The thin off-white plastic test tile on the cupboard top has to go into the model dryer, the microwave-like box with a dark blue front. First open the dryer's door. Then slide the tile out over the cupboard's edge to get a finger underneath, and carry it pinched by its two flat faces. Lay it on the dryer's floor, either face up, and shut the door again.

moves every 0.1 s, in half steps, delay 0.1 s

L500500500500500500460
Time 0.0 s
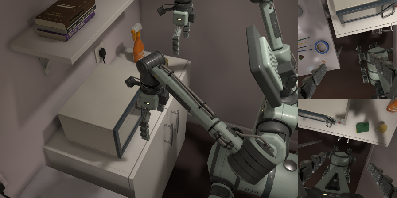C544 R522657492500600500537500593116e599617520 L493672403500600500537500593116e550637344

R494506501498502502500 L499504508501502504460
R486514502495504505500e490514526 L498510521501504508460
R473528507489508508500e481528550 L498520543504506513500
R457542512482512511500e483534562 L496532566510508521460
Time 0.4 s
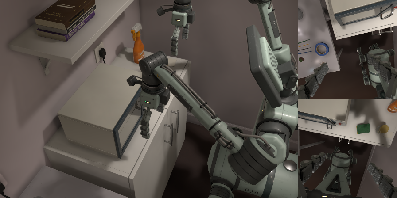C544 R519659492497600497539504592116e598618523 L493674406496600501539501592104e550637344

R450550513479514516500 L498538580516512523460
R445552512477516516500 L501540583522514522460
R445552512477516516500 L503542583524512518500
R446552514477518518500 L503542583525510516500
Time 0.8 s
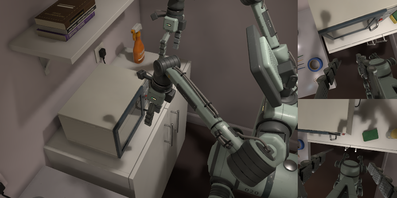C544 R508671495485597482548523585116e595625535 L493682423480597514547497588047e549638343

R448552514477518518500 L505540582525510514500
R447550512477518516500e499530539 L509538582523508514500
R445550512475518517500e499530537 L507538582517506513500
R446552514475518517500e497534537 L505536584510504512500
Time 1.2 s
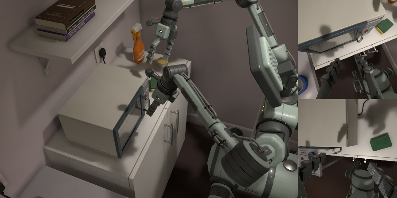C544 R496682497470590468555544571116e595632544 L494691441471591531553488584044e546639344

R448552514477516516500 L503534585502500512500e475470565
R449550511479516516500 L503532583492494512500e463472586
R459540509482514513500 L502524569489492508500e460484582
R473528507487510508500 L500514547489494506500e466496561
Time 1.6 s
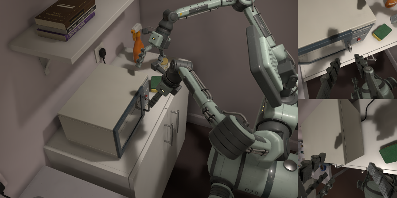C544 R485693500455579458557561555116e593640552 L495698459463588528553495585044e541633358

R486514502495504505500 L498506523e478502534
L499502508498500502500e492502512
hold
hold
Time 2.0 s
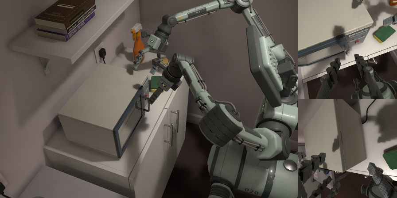C544 R482696501452576456556565551116e592643554 L495700464460589523551500586044e536633367

R500502500 L498502500
R498512498 L494510503e484514501
R497524496 L489522506500498500487e470526503
R497532494 L483534509e465534506
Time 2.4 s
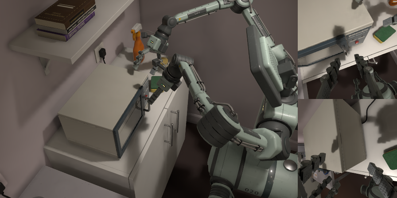C544 R482698500452576456556565551116e592644554 L494701464460588524551500586044e534634367

R495534497 L480540512e463538509
R497532496 L481540509e463538507
R497528496 L483536509500500500486e467536506
R500520498 L485530509e477526506
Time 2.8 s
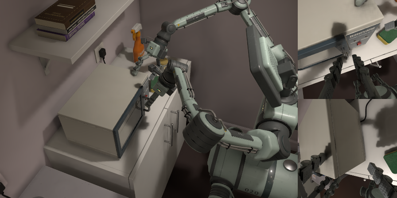C544 R481704499451575456556566551116e590646555 L490709467460589523550500586030e526642369

L487526506
R500518500501500496500 L492514503
hold
hold
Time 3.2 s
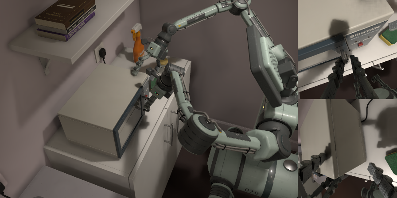C544 R481704499450574455555568550116e591647556 L488714468460588523550500586019e523645370

L498502500500500500481
hold
hold
hold
hold
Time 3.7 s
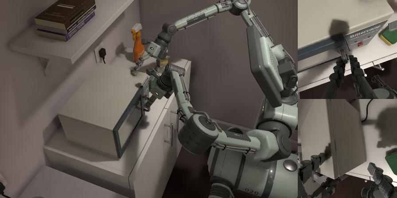C544 R481704499450574455554568549116e591647556 L488714468459588523550501586010e523645370

hold
L506500499500504500500
L513500494502508500500
L527500483500516498500
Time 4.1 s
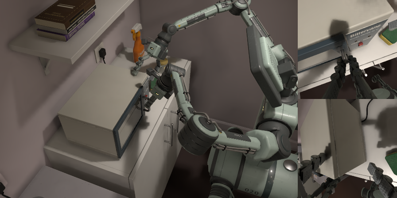C544 R481704499450574455554568549116e591647556 L488714467459588524552500586009e523645370

L546500471497524496500
R502506502 L550500463500528498500
R505488503 L555500454500534500500
R511470516500500498500 L557500445500536500500
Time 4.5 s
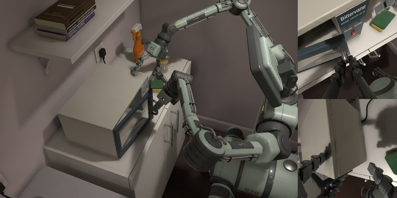C544 R481704499451574455555567550116e591647556 L498714460465588532567500574009e526648359

R518454533493498507500 L554500439498536498500e527552414
R530468555484498515460 L549500436498538498500
R542492576479498520460 L545500433498538500500
R550508586478498522460e593576577 L540500430498538500500
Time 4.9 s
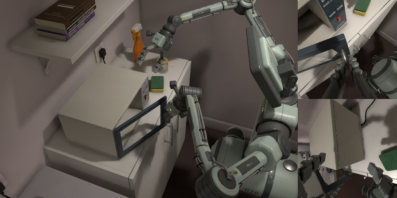C544 R486697509446567449549574545116e599650562 L510714447476588541586500551009e532660340

R554512588482502522460 L534500427498538498500
R556510583485506519460 L529500424498538498500
R556510585487508517460 L522500421498538500500
R556514585490510514460 L516500420498538500500
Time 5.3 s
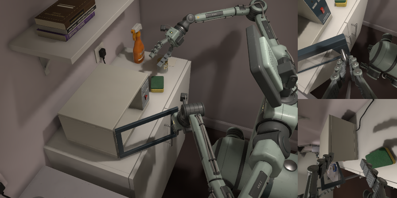C544 R498699528435550443537587533073e620667577 L517714431489588546597500524009e543676324

R554516586494512511460e586552513 L510500419498538500500
R550518586495514507460 L504500418498536500500
R548522587496518503464 L499500417498536500500
R543532590500522500500 L491500418498538500500
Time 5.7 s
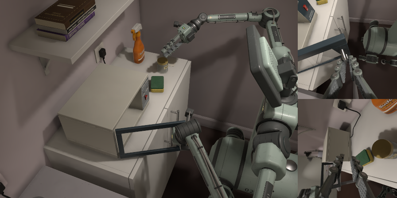C544 R510703547425541448533591525014e639680580 L520714413503588547600500495009e554692315

R537538591502526498500 L485500417498538500500
R528546588503528491500 L479500418498538500500
R522552586504530487500 L474500421498536502500
R513548573504528487500 L474500434498532502500
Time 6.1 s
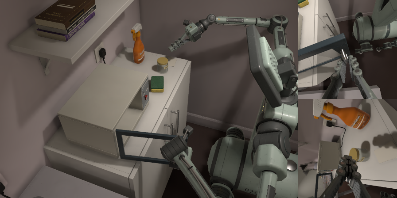C544 R518710565418543462539590519000e652689579 L517714397515588545595499469009e558699313

R505538552502522489500 L479500451498524502500
R499524529501512494500 L486500470498514500500
R500510510 L494500487
R500502502502502500500 L497500496498500500500
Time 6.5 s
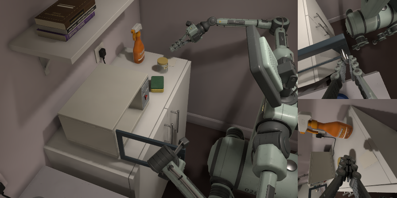C544 R519719577417550476548587513000e655691579 L513714386523588542588500452009e558699314

hold
R500500500500500500500 L500500500
hold
hold
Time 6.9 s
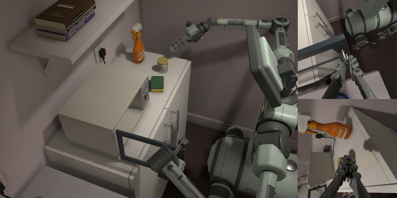C544 R519719577417550477548587514000e655691579 L513714386523588541588500452009e558698314

R500516498
R499536496
R501556496
R501562496
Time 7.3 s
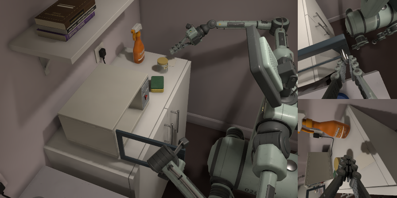C544 R519724576417550476548587514000e655692579 L513714386523588541588500452009e558698314

R501554496
R502542498
R500532500
R500524500
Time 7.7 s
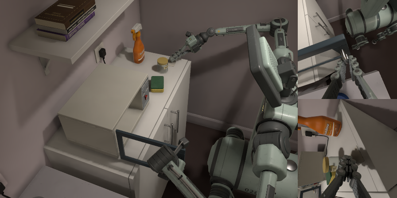C544 R520735576417550476548587514000e654693579 L513714386523588541588500452009e558698314

R500514500
hold
hold
R514506498
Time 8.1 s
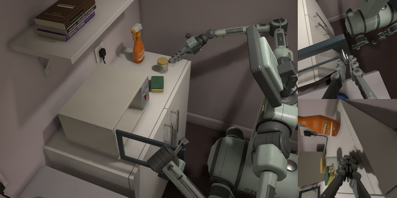C544 R519737576416549477547587514000e654693579 L513714386522588541588500452009e558698314

R528506497
R542506495
R550508493
R553508492
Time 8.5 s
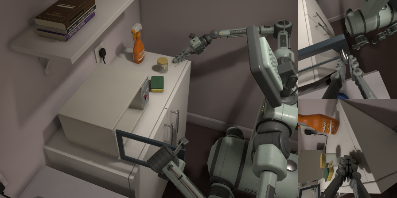C544 R526737575416549477547587514000e659696577 L513714386522588541588500452009e558698314

R553508492
R553508492
R551508491
R543508492
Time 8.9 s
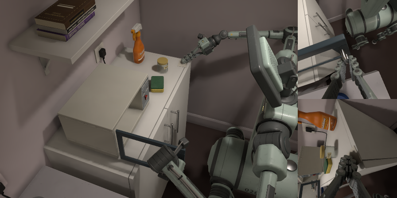C544 R537737573416549477547587514000e671701572 L513714386522588541588500452009e558698314

R533508494
R520506498
hold
hold
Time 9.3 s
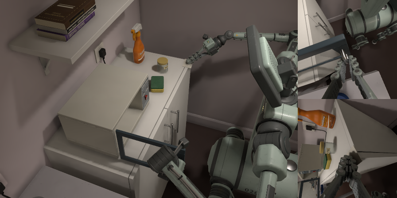C544 R543737572416549477547587514000e677705568 L513714386522588541588500452009e558698314

hold
R506490499500502500528
R511478496499504504500
R521480494499510514500
R529492493496514525500e554542452
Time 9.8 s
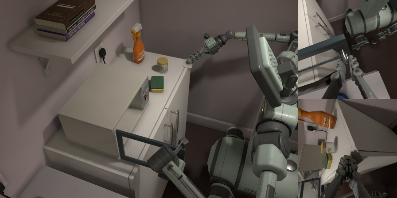C544 R544735572415548478546588513000e679705567 L513714386522588541588500452009e558698314

R533498494497516529500e560558438
R533500492497518531500e551560434
R529506493495518531500e544570429
R525516493495518529500e533588421
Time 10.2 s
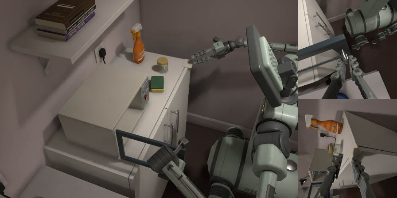C544 R551734570405529488528596506028e691716554 L513714386523588541588500452009e558698314

R519526494497518529500
R511532494497518529500
R496528499498512521500
R483518505498508513500
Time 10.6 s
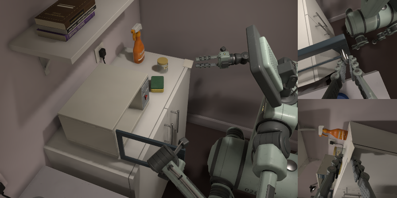C544 R556739569400506502506600501028e695739535 L513714386523588541588500452009e558698314

R475510509
R475504509e479512518
R485500507e486508513
R496500503500500500500e497500505
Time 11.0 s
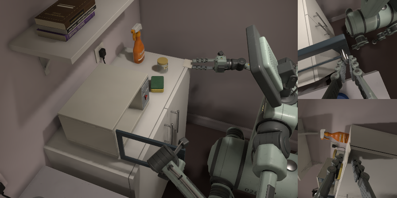C544 R551741570400500506500600500028e690747533 L513714386523588541588500452009e558698314

Re500496502
hold
R500500502500500500486
R498498502e495510495
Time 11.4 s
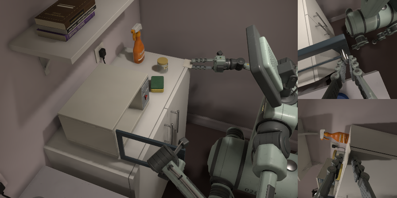C544 R550742571400500506500600500028e689748533 L513714386523588541588500452009e558698314

R496498501e488518490
Re493514493
hold
hold
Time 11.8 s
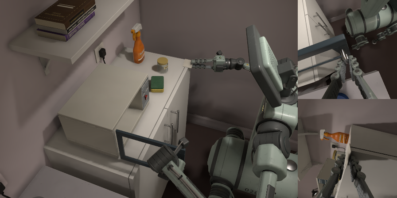C544 R550741571400500506500600500015e688750532 L513714386523588541588500452009e558698314

R500500500500500500486
R500500500
hold
hold
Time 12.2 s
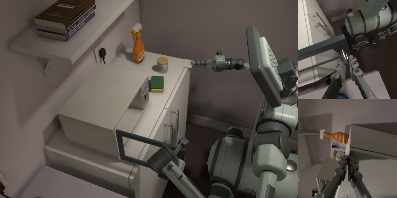C544 R550741571400500506500600500001e688750532 L513714386523588541588500452009e558698314

R500498500
R499484492499496494500
R498466480500490488500
R493454463499484482500
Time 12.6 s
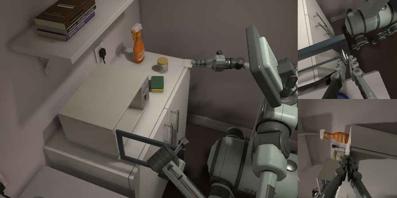C544 R550741571400500505500600500001e689747535 L513714386523588541588500452009e558698314

R485446448498478478500
R474450436499476474500e486370590
R466458427501474473500
R457466418500474476500
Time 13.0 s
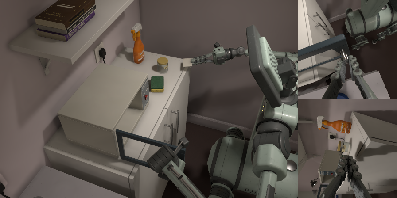C544 R547730562402516491516599500001e690720554 L513714386522588541588500452009e558698314

R450472414502476477500
R445478410502478479500
R443482411503482481500
R443486411503486485500
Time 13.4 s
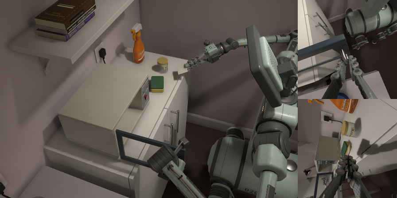C544 R537723543410535474534594507001e674702570 L513714386522588541588500452009e558698314

R445490410504488487500
R447492410504492489500e381444530
R449492410504496489500
R453492407504500491500
